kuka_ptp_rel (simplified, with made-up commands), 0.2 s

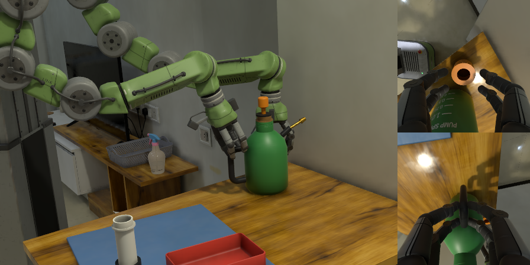R joints -25 -18 63 60 150 102 54, 519 12 131, 30 17 -94, -49 87 0, 10, tips 18 -13 146, 18 13 146, -18 13 146, -18 -13 146. L joints -2 27 18 51 39 -116 -135, 611 181 75, 1 0 -100, 100 8 1, 58, tips 18 37 147, 18 -37 146, -18 -37 146, -18 37 147. Torso joints 794. Base. Camera 692 -1362 580, -19 94 -27, 98 17 -8

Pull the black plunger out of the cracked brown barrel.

R: PTP_REL {A1 0.02, A2 0.06, A3 -0.03, A4 -0.05, A5 0.02, A6 -0.01, A7 -0.01}
R: GRIP(0.0)
L: PTP_REL {A1 -0.11, A2 -1.96, A3 7.05, A4 1.48, A5 6.30, A6 -10.45, A7 6.40}
L: GRIP(58.2)
